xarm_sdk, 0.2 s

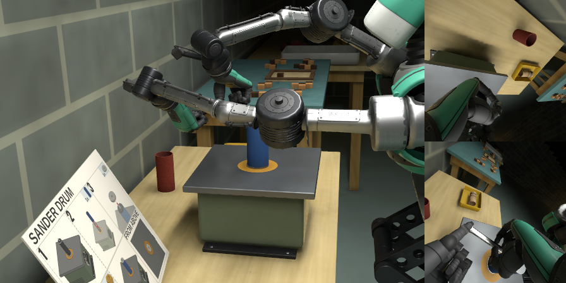R 528 -18 285, 0 -1 -100, -36 -93 1, 1, tips 18 36 106, 18 59 108, 6 44 67, -9 41 59, -20 38 54. L 603 -43 292, -48 -88 0, 0 0 100, 0, tips 16 -38 124, 17 -52 125, 6 -45 63, -10 -43 56, -22 -42 50. Base. Camera 237 1272 633, 24 -92 -30, -97 -24 -4
right.set_servo_cartesian([528.0, -17.7, 284.5, 179.6, -0.2, -21.3])
right.set_gripper_position(9)
right.move_thumb(17.7, 35.5, 105.6)
right.move_index(18.2, 58.9, 107.6)
right.move_middle(6.4, 44.1, 66.7)
right.move_ring(-9.5, 41.1, 59.3)
right.move_little(-20.3, 38.3, 54.2)
left.set_servo_cartesian([602.9, -42.8, 291.6, 90.1, 0.1, -28.4])
left.set_gripper_position(0)
left.move_thumb(16.2, -38.0, 123.6)
left.move_index(17.3, -51.8, 125.1)
left.move_middle(6.3, -45.1, 62.6)
left.move_ring(-9.9, -43.5, 56.0)
left.move_little(-21.9, -42.5, 50.4)
base.move(0.0, 0.0, 0.0)

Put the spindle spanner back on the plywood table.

right.set_servo_cartesian([528.2, -17.1, 283.8, 179.6, -0.2, -21.3])
right.set_gripper_position(0)
right.move_thumb(17.8, 37.4, 105.2)
right.move_index(19.3, 55.6, 106.3)
right.move_middle(6.4, 44.3, 66.8)
right.move_ring(-9.7, 41.4, 59.1)
right.move_little(-19.7, 38.2, 54.2)
left.set_servo_cartesian([602.7, -43.2, 291.8, 90.2, 0.1, -28.4])
left.move_thumb(16.3, -37.5, 123.5)
left.move_index(17.3, -53.8, 124.6)
left.move_middle(6.3, -45.0, 62.0)
left.move_ring(-10.0, -43.5, 56.1)
left.move_little(-21.7, -42.4, 50.1)
base.move(0.1, -0.1, 0.0)
